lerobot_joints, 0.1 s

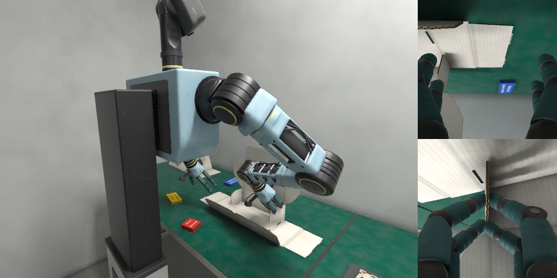R joints 43 33 -91 106 7 -85 16, 433 -128 888, 56 -22 -80, 36 93 0, 0, tips 18 -6 129, 19 6 130, -19 1 126, -19 -8 130. L joints 29 67 -86 139 2 -72 -2, 315 199 927, 50 0 -87, -1 100 -1, 112, tips 19 66 131, 19 -66 131, -19 -66 131, -19 66 131. Torso joints 845. Base. Camera -298 -567 1337, 64 75 -19, 76 -65 -2
{"right_j1.pos": 42.7, "right_j2.pos": 33.5, "right_j3.pos": -90.9, "right_j4.pos": 106.2, "right_j5.pos": 7.4, "right_j6.pos": -85.3, "right_j7.pos": 15.5, "right_grip.pos": 0, "right_thumb_x.pos": 18.5, "right_thumb_y.pos": -6.4, "right_thumb_z.pos": 129.3, "right_index_x.pos": 18.6, "right_index_y.pos": 6.1, "right_index_z.pos": 130.4, "right_middle_x.pos": -18.6, "right_middle_y.pos": 0.8, "right_middle_z.pos": 126.1, "right_ring_x.pos": -18.6, "right_ring_y.pos": -7.8, "right_ring_z.pos": 130.2, "left_j1.pos": 28.9, "left_j2.pos": 67.1, "left_j3.pos": -86.4, "left_j4.pos": 138.9, "left_j5.pos": 2.5, "left_j6.pos": -72.0, "left_j7.pos": -1.6, "left_grip.pos": 100, "left_thumb_x.pos": 18.9, "left_thumb_y.pos": 65.9, "left_thumb_z.pos": 131.2, "left_index_x.pos": 18.6, "left_index_y.pos": -65.9, "left_index_z.pos": 130.7, "left_middle_x.pos": -18.6, "left_middle_y.pos": -65.8, "left_middle_z.pos": 131.1, "left_ring_x.pos": -18.6, "left_ring_y.pos": 65.7, "left_ring_z.pos": 131.0, "t1.pos": 845.0, "forward.pos": 0.0, "left.pos": 0.0, "turn_left.pos": 0.0}

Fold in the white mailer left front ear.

{"right_j1.pos": 42.6, "right_j2.pos": 33.2, "right_j3.pos": -90.7, "right_j4.pos": 104.8, "right_j5.pos": 9.3, "right_j6.pos": -84.0, "right_j7.pos": 14.6, "right_grip.pos": 0, "right_thumb_x.pos": 18.6, "right_thumb_y.pos": 14.9, "right_thumb_z.pos": 115.6, "right_index_x.pos": 18.6, "right_index_y.pos": -27.7, "right_index_z.pos": 104.8, "right_middle_x.pos": -18.6, "right_middle_y.pos": -25.9, "right_middle_z.pos": 107.6, "right_ring_x.pos": -18.6, "right_ring_y.pos": 27.1, "right_ring_z.pos": 105.0, "left_j1.pos": 28.0, "left_j2.pos": 67.8, "left_j3.pos": -87.0, "left_j4.pos": 139.4, "left_j5.pos": 0.6, "left_j6.pos": -71.6, "left_j7.pos": -0.7, "left_grip.pos": 100, "left_thumb_x.pos": 18.9, "left_thumb_y.pos": 65.5, "left_thumb_z.pos": 131.2, "left_index_x.pos": 18.6, "left_index_y.pos": -65.7, "left_index_z.pos": 131.1, "left_middle_x.pos": -18.6, "left_middle_y.pos": -66.2, "left_middle_z.pos": 131.0, "left_ring_x.pos": -18.6, "left_ring_y.pos": 65.8, "left_ring_z.pos": 131.4, "t1.pos": 844.4, "forward.pos": 0.0, "left.pos": 0.0, "turn_left.pos": 0.0}
